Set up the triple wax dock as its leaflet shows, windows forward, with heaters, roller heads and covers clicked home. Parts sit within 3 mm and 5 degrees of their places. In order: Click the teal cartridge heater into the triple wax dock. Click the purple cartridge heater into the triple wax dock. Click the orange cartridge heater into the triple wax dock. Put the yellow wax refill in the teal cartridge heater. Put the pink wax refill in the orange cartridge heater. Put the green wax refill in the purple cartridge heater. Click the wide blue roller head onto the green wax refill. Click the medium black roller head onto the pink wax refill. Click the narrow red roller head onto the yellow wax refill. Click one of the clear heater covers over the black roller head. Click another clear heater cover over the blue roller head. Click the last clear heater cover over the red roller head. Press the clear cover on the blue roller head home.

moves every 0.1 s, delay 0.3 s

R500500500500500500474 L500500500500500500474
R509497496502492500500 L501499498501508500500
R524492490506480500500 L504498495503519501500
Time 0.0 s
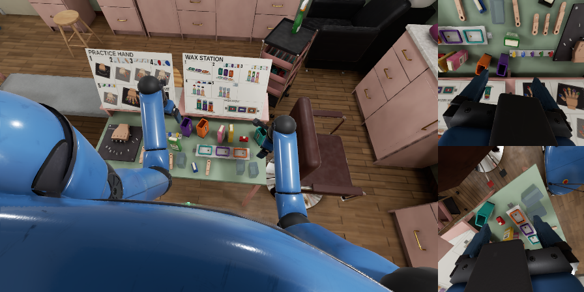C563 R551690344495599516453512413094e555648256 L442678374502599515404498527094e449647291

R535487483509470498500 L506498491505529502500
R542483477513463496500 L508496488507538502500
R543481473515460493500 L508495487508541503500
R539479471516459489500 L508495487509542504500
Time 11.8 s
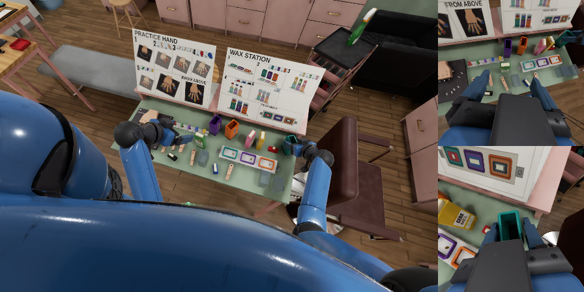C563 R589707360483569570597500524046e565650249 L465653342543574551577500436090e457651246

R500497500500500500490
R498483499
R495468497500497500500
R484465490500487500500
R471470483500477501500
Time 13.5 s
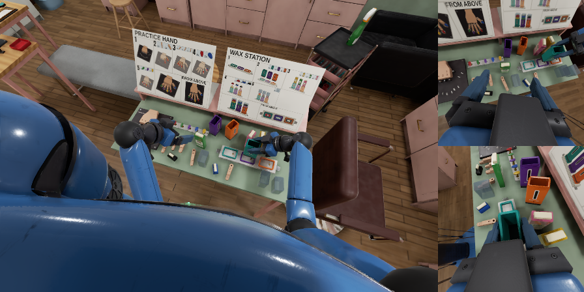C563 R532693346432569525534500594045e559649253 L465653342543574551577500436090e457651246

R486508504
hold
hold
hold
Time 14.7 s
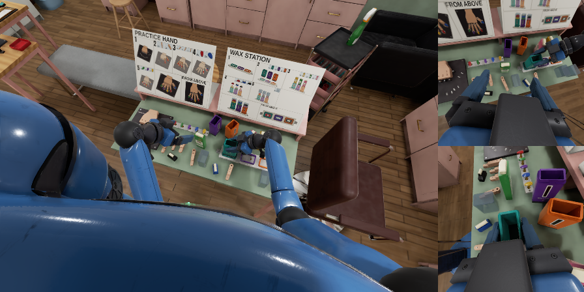C563 R511702351431569522530499595045e554647259 L465653342543574551577500436090e457651246

R500514499
R500512499 L500501503
R500507499
R500502500
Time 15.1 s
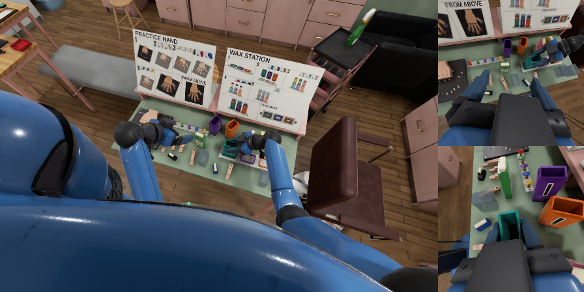C563 R512704353431569523530499595046e555647262 L465653343543574552577500436090e457651247

R500501500
hold
R500501500
hold
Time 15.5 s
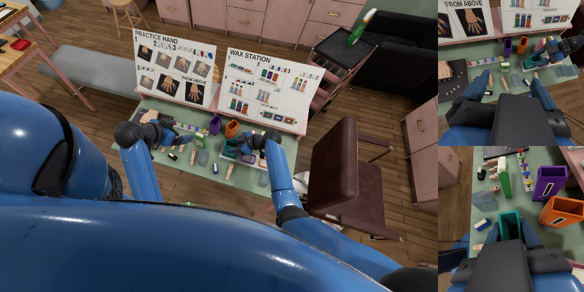C563 R512703351431569522530499595045e555647260 L465653342543574551577500436090e457651246

R500501500500500500514 L501501502
L507509511499498501500
R501499499 L514518522498497501478
R507485497 L520526531498497502500
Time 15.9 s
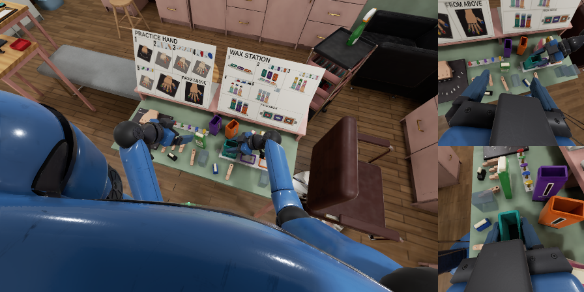C563 R512703352431569522530499595045e554647260 L465653342543574551577500436090e457651246

R515471495500502500500 L524532536499497502500
R524462491500511499500 L526534537499497501500
R532459485499520499500 L526535537498497501500
R538463480499525499500 L525535536498497502500
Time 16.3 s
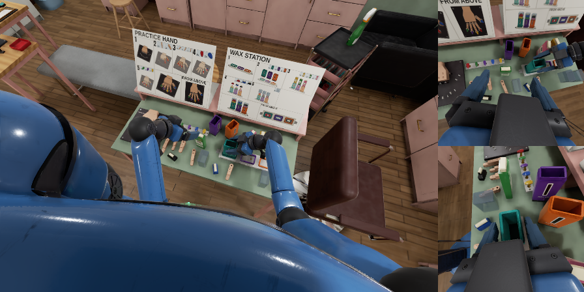C563 R513701351431569522530499595059e555647258 L470660351540576551579500439090e454652250

R541469477499527499500 L525535536499497502500
R544473475499527499500 L525535537499497501500
R547475473499527499500 L523534535498497501500
R549476471498526500500 L518529528
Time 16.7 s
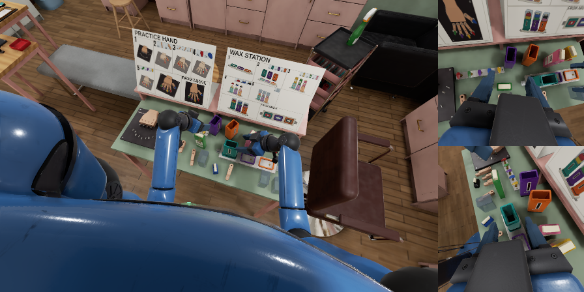C563 R526684345441571539554499584059e556651242 L482676368536579550582500442068e453652262

R550477469498525500500 L513522520499498501500
R550478467499524499500 L507511510
R549479466499523499500
R549480465498522500500
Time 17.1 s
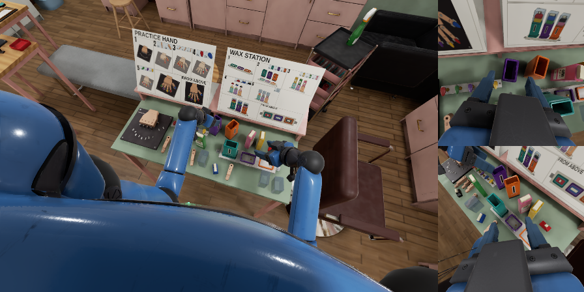C563 R547672333462572558583499556059e554652223 L492691382532581549584500445068e456651275

R550480465498520500500
R549481466499515500500
R546482468499510500500 L500501501
R538485474499505499500
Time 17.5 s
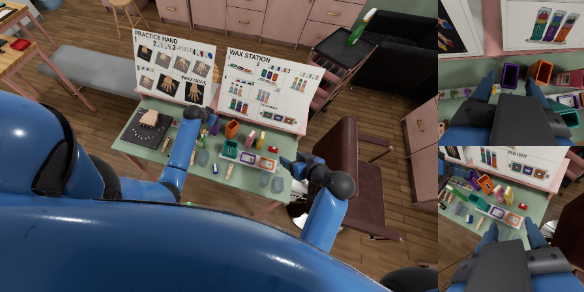C563 R569663318484574566597500524059e548651212 L493694385531581549584500446068e457651278

R528490480
R515495489
R505498496
hold
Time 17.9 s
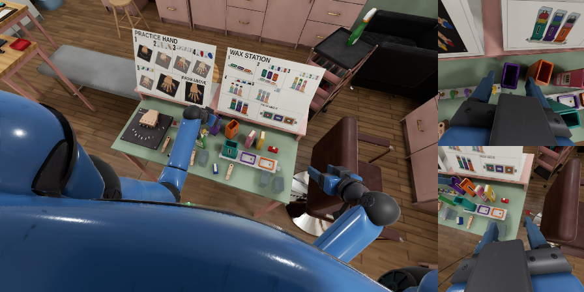C563 R589655304494574567600500508059e543651216 L493694385531581549584500446068e457651278

hold
L502513503
L505526507
L506529508
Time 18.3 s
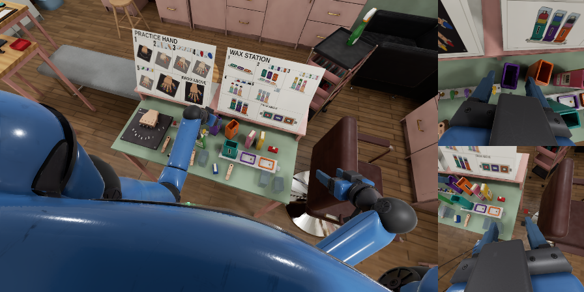C563 R592653301495574567600500508059e543651218 L493694385531581549584500446068e457651278

L505526507500500499460
L503515504500500499460
L500504501501500500460
L500499500501500500460
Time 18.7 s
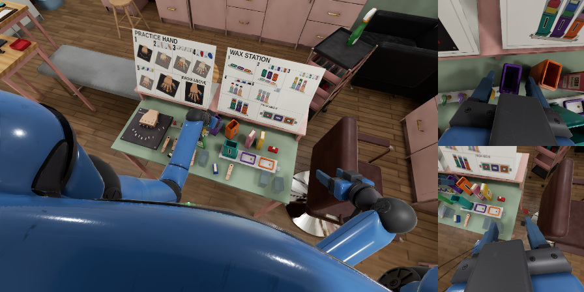C563 R593653301495574567600500508059e543651218 L495703388531581549584500446068e458650281

L500499499500500500460
L500499500500500500490
L500497500500500500490
L500484500500501500490
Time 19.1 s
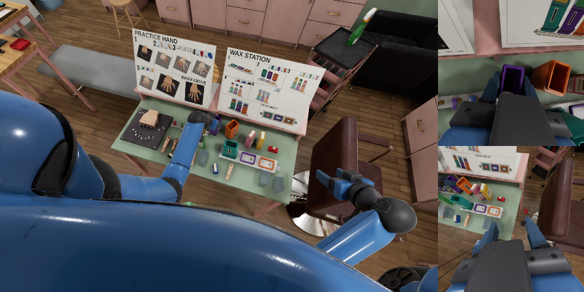C563 R593653301495574567600500508059e543651218 L496707389532581550584500446046e458650282

L500468500
L501455498500504500500
L504446496500508500500
L510443491500514500500
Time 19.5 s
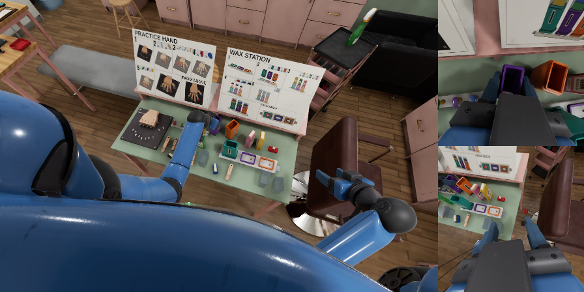C563 R593653301495575566600500508059e543651218 L496704388532581550584500446045e458650282

L516447484500519500500
L524456476500523500500
L532467469500526500500
L537478463500527500500
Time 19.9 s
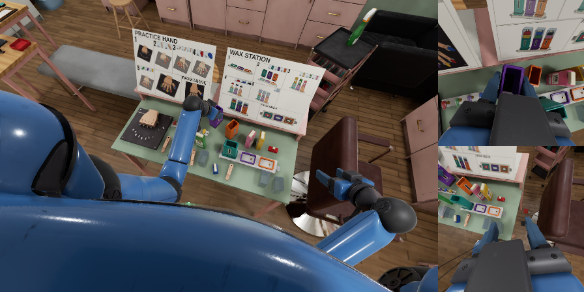C563 R593653301495574567600500508059e543651218 L498682386538581545577500436045e458650283

L539486459499527499500
L540494457499527499500
L540500457500527500500
L538508459500527500500
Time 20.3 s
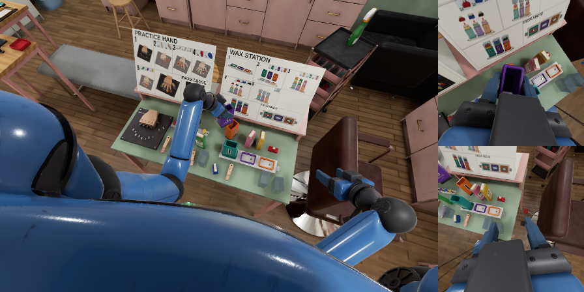C563 R593653301495575567600500508059e543651218 L511667373551581529548501412045e460649285

L535516461499527500500
L529528466499526499500
L522540473500524499500
L513549483500518500500
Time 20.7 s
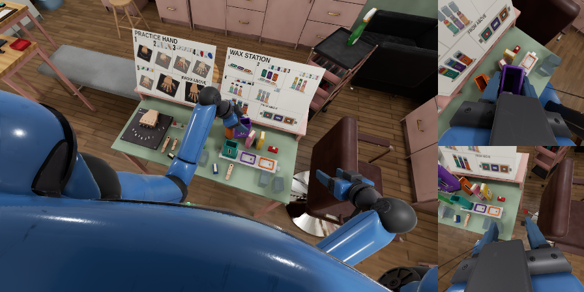C563 R593653301495574567600500508059e543651218 L528667355558581506509501400045e463649284

L506551491500511500500
L502544496500505500500
L499533499
L499517500
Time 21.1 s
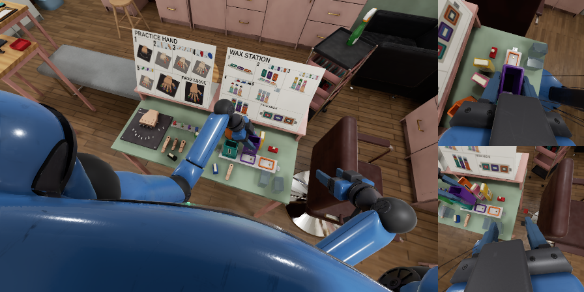C563 R592653301495574567600500508059e543651218 L538684343557581485474500403045e465649284

L499505499
hold
hold
L501503501
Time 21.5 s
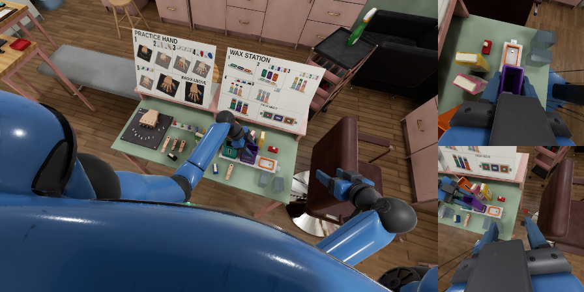C563 R593653301495575567600500508059e543651218 L539698342556581482470500405045e466649283

L501506502
L500508501
L500509500
L500510499
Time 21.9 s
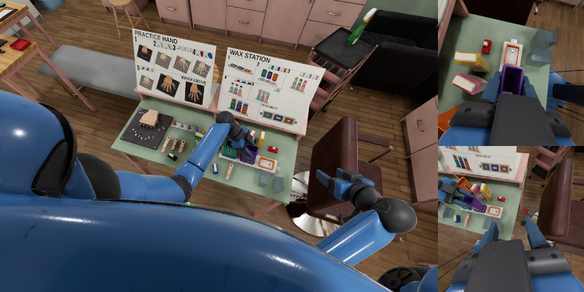C563 R593653301495574567600500508059e543651218 L539699342556581483470500405045e466649284

L500509499
L499510499
L499514499
hold
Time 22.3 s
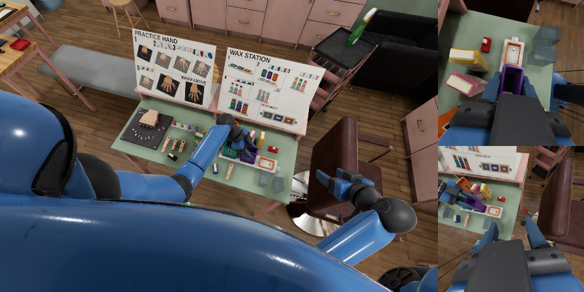C563 R593653301495574567600500508059e543651218 L539703343556581482470500405045e466648284

L500512499500500500500
L500507500
L500502500
L501501500
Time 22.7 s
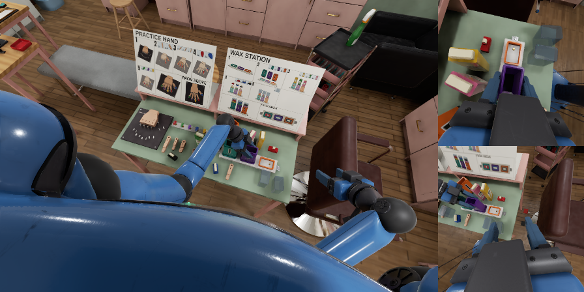C563 R593653302495574567600499508059e543651219 L539704344556581483470500405045e467648286

hold
L500501500
hold
L500501500500500500514
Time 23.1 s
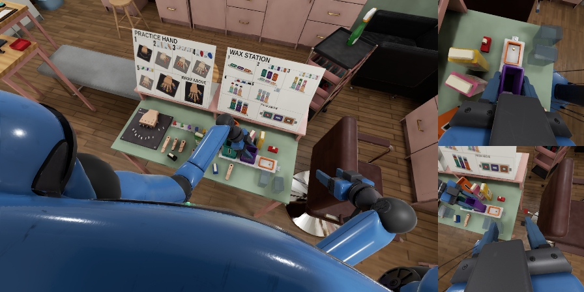C563 R592653301495574567600500508059e543651218 L539703343556581483470500405045e466649284

R500500501
hold
hold
hold
hold
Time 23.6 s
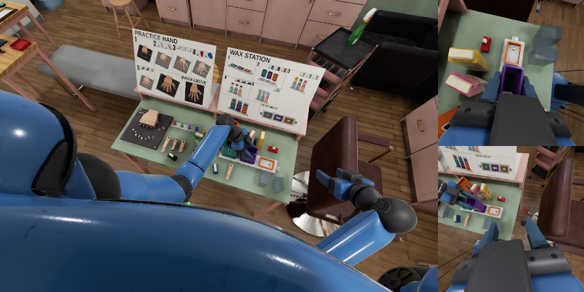C563 R592653301495574567600500508059e543651218 L539703343556581483470500405045e466648284

L499497500
L495484501500498500500
L489470504500495500508
L483462512500488499500
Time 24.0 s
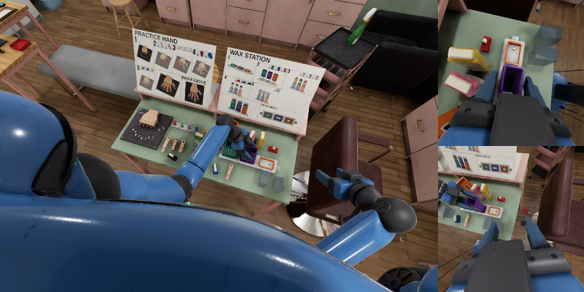C563 R592653301495574567600500508059e543651218 L539704343556581483470500405059e466648284

L479460519499480498500
L478471524499475497500
L478484529500473497500
L478494532500473498500
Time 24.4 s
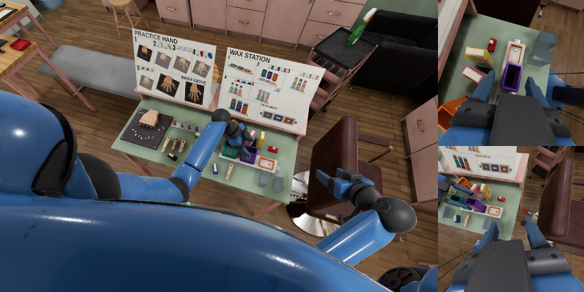C563 R592653301495574567600500508059e543651218 L534692345558581489480501402067e463649281

L478499534500473498500
L479504534501473498500
L481507533501473498500
L484510530501473498500
